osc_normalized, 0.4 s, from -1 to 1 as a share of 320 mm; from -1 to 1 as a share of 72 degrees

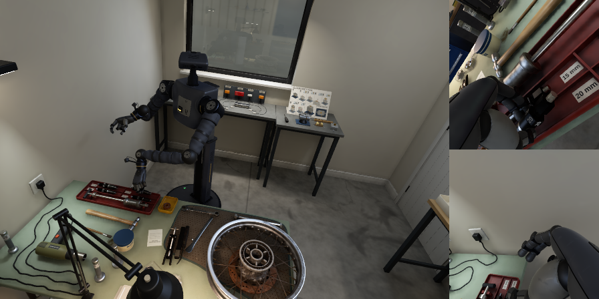R 498 -201 322, 71 41 -57, 50 -87 0, 47, tips 15 16 124, 24 77 125, 6 78 125, -10 40 66, -21 39 60. L 537 86 47, -13 18 -98, -84 -54 1, 17, tips 14 -31 123, 23 -64 125, 4 -63 125, -10 -43 56, -22 -42 51. Base. Camera 1151 1164 1157, -67 -51 -54, -65 75 11

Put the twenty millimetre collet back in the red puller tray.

[0.000, 0.000, 0.000, 0.000, 0.000, 0.000, 0.02, 0.000, 0.000, 0.000, 0.000, 0.000, 0.000, 0.000, 0.000, 0.000, 0.000, 0.000, 0.000, 0.000, 0.000, 0.000, 0.002, 0.001, -0.035, 0.015, 0.008, 0.000, 0.95, 0.000, 0.000, 0.000, 0.000, 0.000, 0.000, 0.000, 0.000, 0.000, 0.000, 0.000, 0.000, 0.000, 0.000, 0.000, 0.000, 0.000, 0.000]
